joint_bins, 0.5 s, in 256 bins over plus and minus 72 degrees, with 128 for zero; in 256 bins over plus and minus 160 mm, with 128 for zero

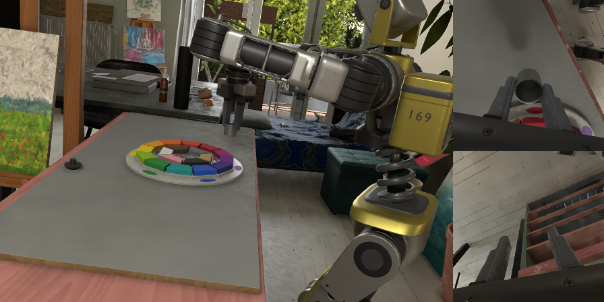R joints 103 70 -100 124 94 -89 34, 355 -276 985, 0 0 -100, -33 94 0, 50. L joints 100 23 -99 100 98 -84 150, 419 47 985, 1 0 -100, -96 27 0, 35. Torso joints 420. Base. Camera -202 1098 1266, 49 -82 -29, -83 -54 12

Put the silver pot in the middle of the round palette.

128 128 128 128 128 128 128 117 131 165 124 146 125 126 109 77 128 128 128 128
